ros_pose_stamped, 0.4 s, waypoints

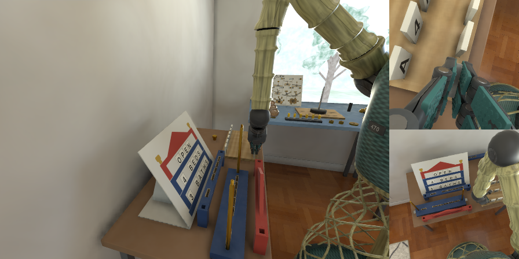R 483 -290 48, -8 -42 -90, -99 15 1, 7. Camera 670 581 515, 13 -91 -39, -99 -13 -2
pose: {position: {x: 0.4832, y: -0.2895, z: 0.0478}, orientation: {x: 0.637, y: -0.739, z: 0.139, w: 0.172}}
gripper: {position: 0.0071}

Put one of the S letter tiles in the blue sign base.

pose: {position: {x: 0.4828, y: -0.2745, z: 0.0906}, orientation: {x: 0.636, y: -0.739, z: 0.140, w: 0.171}}
gripper: {position: 0.0001}
